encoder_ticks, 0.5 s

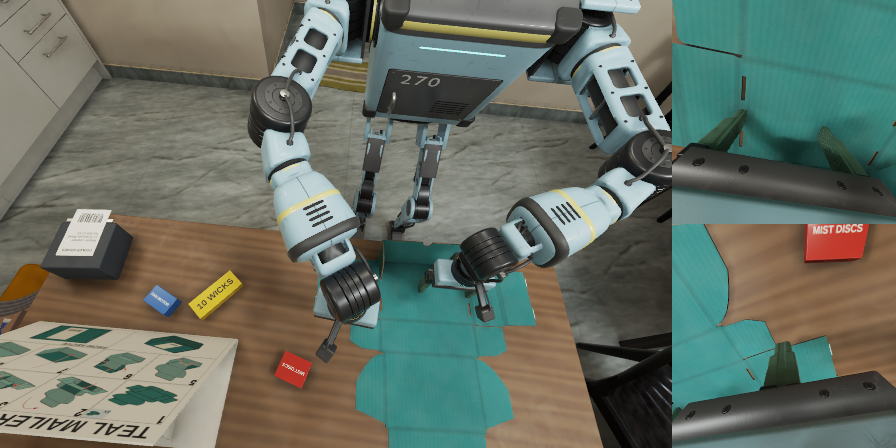R joints 115 18 -109 55 -77 74 -140, 643 -176 844, -2 3 -100, -10 -99 -2, 0. L joints 111 14 -103 77 88 -74 64, 548 52 815, 1 0 -100, 0 -100 0, 100. Torso joints 411. Base. Camera 782 -209 1497, -48 -1 -87, -10 99 4
3361,2254,809,2669,1168,2891,460,0,3309,2208,871,2924,3047,1202,2777,100,411,0,0,2048

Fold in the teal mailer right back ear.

3302,2184,812,2518,1155,2879,300,0,3301,2207,868,2918,3046,1207,2773,100,411,0,0,2048
